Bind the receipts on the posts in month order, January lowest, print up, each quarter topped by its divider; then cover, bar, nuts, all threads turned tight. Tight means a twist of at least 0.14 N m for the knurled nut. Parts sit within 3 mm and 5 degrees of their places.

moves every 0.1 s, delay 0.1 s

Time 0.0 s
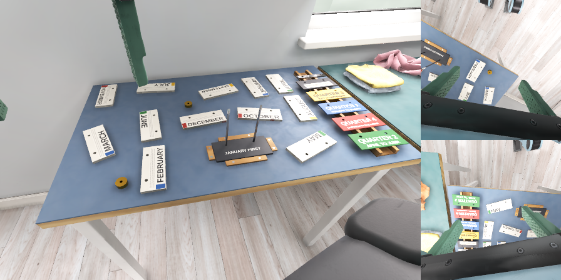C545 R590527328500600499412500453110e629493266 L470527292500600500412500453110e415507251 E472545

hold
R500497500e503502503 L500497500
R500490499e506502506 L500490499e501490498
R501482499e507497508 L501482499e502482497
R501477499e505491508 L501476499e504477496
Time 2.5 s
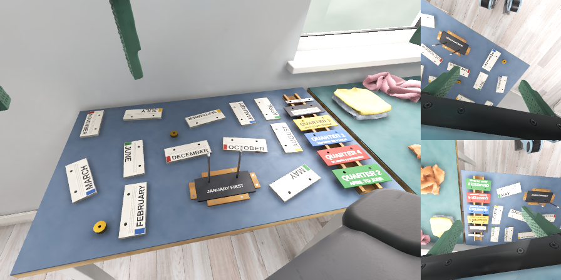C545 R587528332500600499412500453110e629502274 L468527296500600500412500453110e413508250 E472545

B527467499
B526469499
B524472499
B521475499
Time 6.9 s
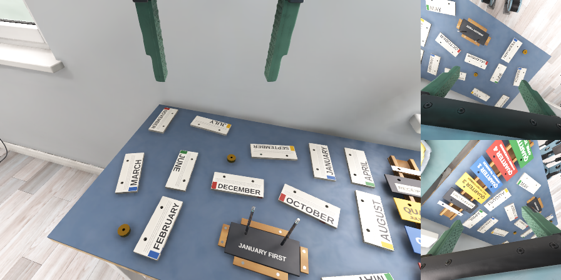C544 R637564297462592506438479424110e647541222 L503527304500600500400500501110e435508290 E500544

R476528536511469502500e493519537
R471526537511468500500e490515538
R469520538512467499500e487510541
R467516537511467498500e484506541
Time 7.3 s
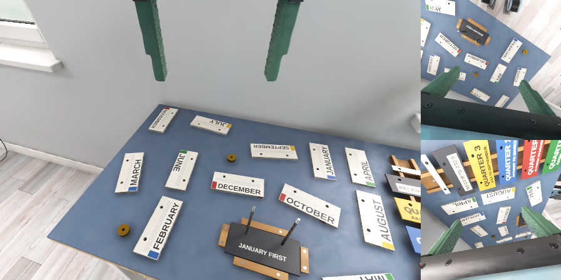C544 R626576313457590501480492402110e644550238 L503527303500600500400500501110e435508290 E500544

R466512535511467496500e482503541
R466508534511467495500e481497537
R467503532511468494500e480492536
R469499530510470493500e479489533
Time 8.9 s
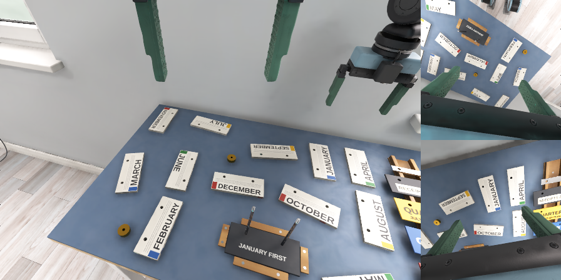C544 R588572353499600500597501475110e613533281 L503527304500600500400500501110e435508290 E500544

hold
R501501499500500500500
hold
R500500500
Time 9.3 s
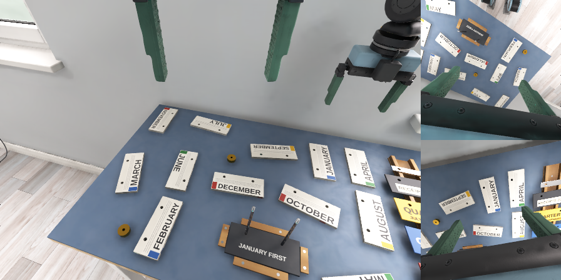C544 R588572353500600500597500477110e613533282 L503527304500600500400500501110e435508290 E500544

hold
R500501500 L499500501
R500507500 L495500503
R500517500500500500465 L488501506500499500465e487495497
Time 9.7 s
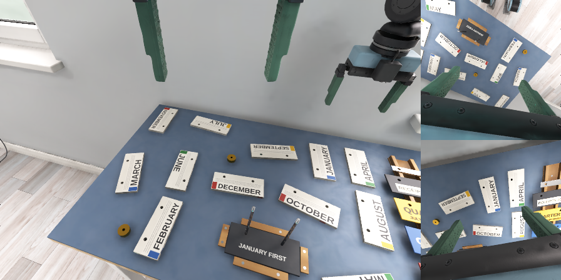C544 R588572353500600500597500477110e613533282 L503527304500600500400500501110e435508290 E500544

R500533500 L473503515e473488492
R500547500 L458507523500499500500e459487487
R499555500 L450520526500498500500e454495488
R500555501 L450533526500498500500e455512494
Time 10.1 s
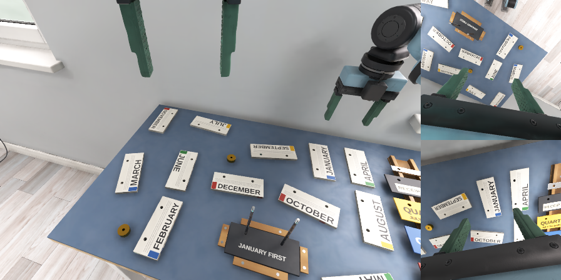C544 R587586353500600500597500477075e614539281 L491529310500600500400500499075e423504287 E500544

R500554501 L453542526500498500500e458525498
R500550500 L454547525500498500500e462529498
R500534500 L455546524500498500500
R500520500 L454546524500498500500
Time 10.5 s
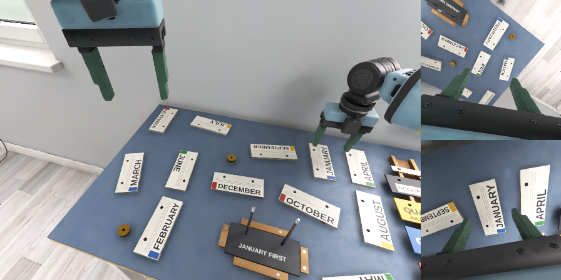C544 R587609353500600500597500477075e614549281 L470546321500600500400500496075e405513285 E500544

R500507500 L455546524500498500500
R500502500 L455546524500498501500
L457547523500498501500e480522492
L462546520e483519492
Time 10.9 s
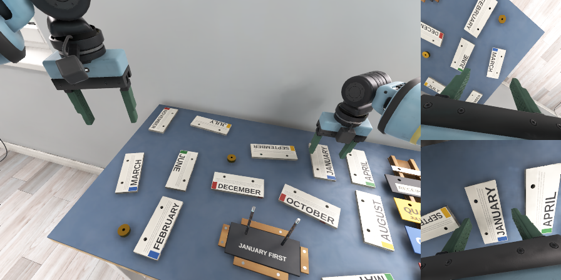C544 R587615353500600500597500477075e614552281 L450567332500600500400500493075e392526282 E500544

L475533513500499500500
L486520508
L495509503
hold
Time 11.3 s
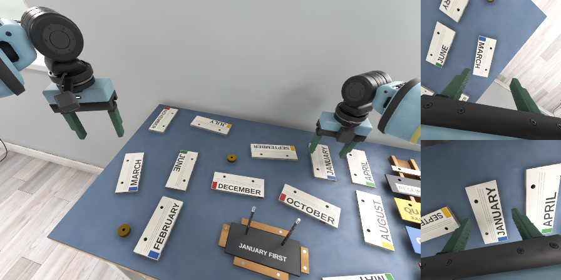C544 R587615353500600500597500477075e614552281 L438582339500600500400500491075e388532280 E500544

hold
hold
L500500500
R498502501500500499500
R497505501499500499500
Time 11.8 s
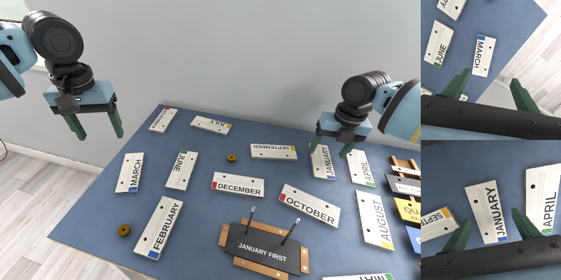C544 R587615353500600500597500477075e614552281 L437583339500600500400500491075e387533280 E500544

R496507501
R497508501
R499510501500499499500
R500510500
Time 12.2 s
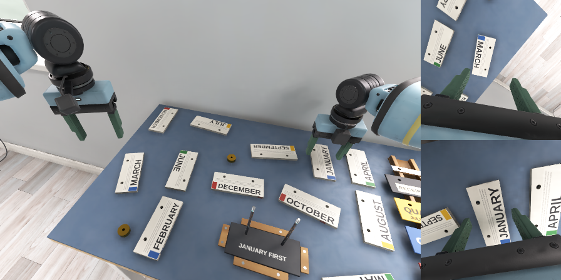C544 R586617354501600499597499477075e612553282 L437583339500600500400500491075e387533280 E500544

R499507500500500500500
R500504501
hold
hold
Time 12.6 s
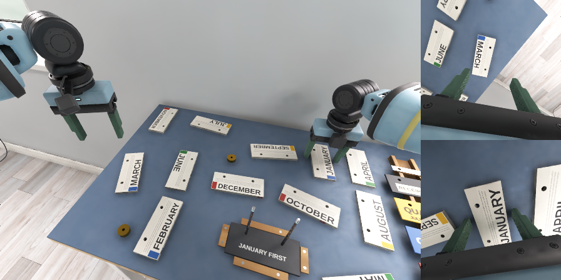C544 R586621354501600499597498478075e611554283 L437583339500600500400500491075e387533280 E500544

R500500500500500500475
hold
hold
hold
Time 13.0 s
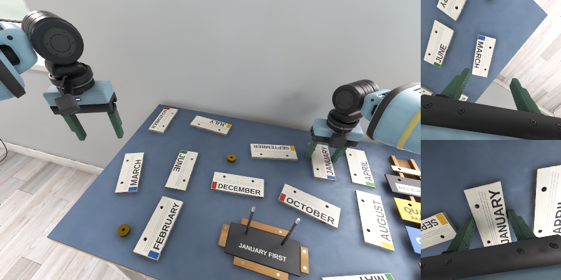C544 R586621354501600499597499478057e611555283 L437583339500600500400500491075e387533280 E500544

hold
R500500499500500500493
hold
R500500500
hold
R499498500
R497488496500503500500
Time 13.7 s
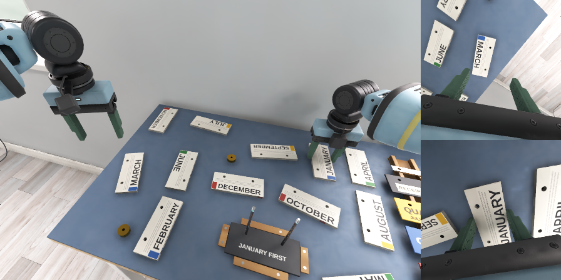C544 R586621354501600499597498478056e611555283 L437583339500600500400500491075e387533280 E500544

R492476491500507500500e509487494
R482467478500516500500e515482490
R471464465500525500500e518483487
R465466458500530500500e515485489
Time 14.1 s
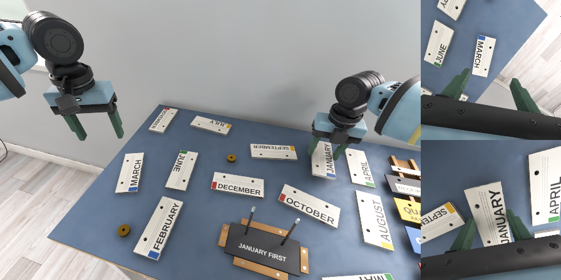C544 R582612349501600500594499465056e615550280 L437583339500600500400500491075e387533280 E500544

R462469456499532501500
R461470453499534501500
R461470453499534500500
R461471453499534500500
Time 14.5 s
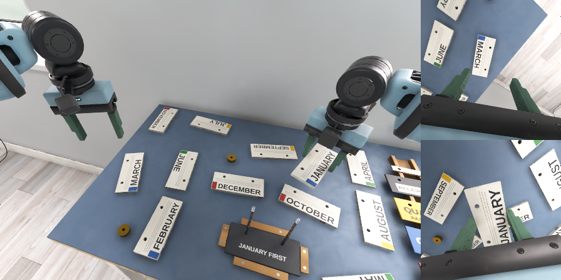C544 R566598330501600500567500425056e621544276 L437583339500600500400500491075e387533280 E500544

R460472453499534500500e493486506
R461477454499534501500e490486508
R461484454499534501500e485485511
R462493455499532501500e483479512
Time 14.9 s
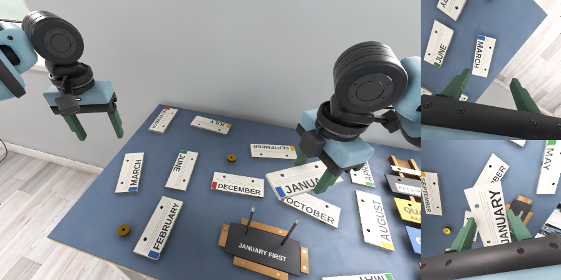C544 R549586309501600500521500402056e618539278 L437583339500600500400500491075e387533280 E500544

R464502458499530500500e479483514
R472506467499524500500e481492513
R483506480499515501500
R492504491499507501500
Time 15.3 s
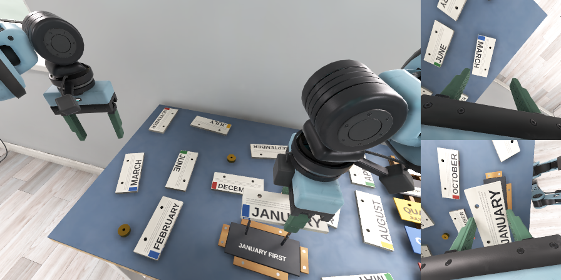C544 R534586292502600500477501403056e610532283 L437583339500600500400500491075e387533281 E500544

hold
hold
hold
hold
R500500500
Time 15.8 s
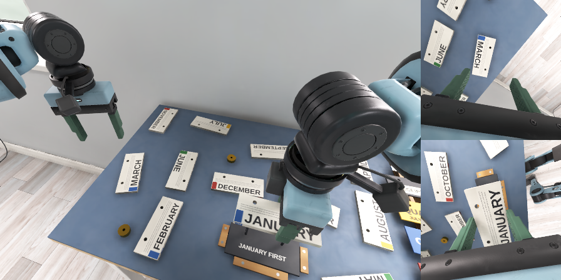C544 R532587290501600499471500404056e609533284 L437583339500600500400500491075e387533280 E500544

R500502500
R500503500
R499503500500501499500
R499504500
R500505500
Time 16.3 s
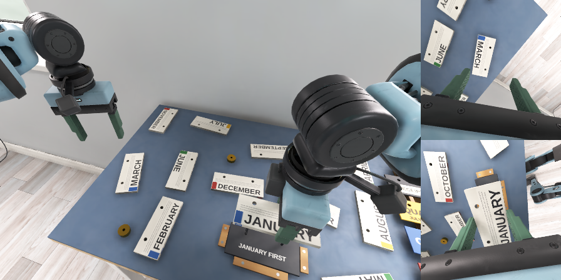C544 R532588290501600500471500404056e608533285 L437583339500600500400500491075e387533280 E500544

R500505500
R500504500
R500503500
R500503500
